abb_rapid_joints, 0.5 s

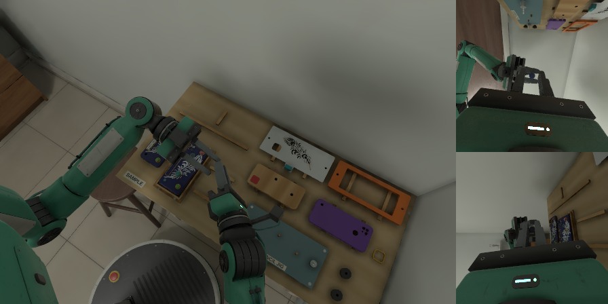R joints 18 18 -54 110 50 -28 -132, 466 136 203, 33 92 -20, 24 -29 -93, 13. L joints -9 5 13 116 83 -84 -77, 454 161 194, 34 -92 -20, 94 32 13, 28. Torso joints 773. Base. Camera 365 -61 804, 21 34 -91, 84 -55 -1
T_ROB_R: MoveAbsJ [17.8,18.4,-53.8,110.2,49.6,-28.4,-132.1], vmax, fine, tool0;
T_ROB_R: g_MoveTo 12.7;
T_ROB_L: MoveAbsJ [-8.7,5.2,12.7,116.4,82.8,-83.5,-77.3], vmax, fine, tool0;
T_ROB_L: g_MoveTo 27.8;
Set_torso [772.8];
Set_base [0.0,0.0,0.0];

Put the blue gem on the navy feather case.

T_ROB_R: g_MoveTo 8.9;
T_ROB_L: MoveAbsJ [-8.6,5.0,12.4,116.2,82.6,-83.2,-77.8], vmax, fine, tool0;
T_ROB_L: g_MoveTo 8.8;
